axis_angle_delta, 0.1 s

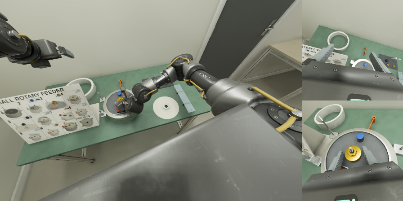R 541 11 914, 74 31 -60, 38 -92 -1, 59. L 604 180 1233, 74 -4 -67, -5 -100 0, 110. Base. Camera 115 -28 1474, 51 -22 -83, -40 -92 0

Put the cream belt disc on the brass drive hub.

right position: -0.3 -0.8 3.1; rotation: -0.65 0.30 0.70 0.7
left position: 0.0 0.0 0.0
base: 0.0 0.0 0.0
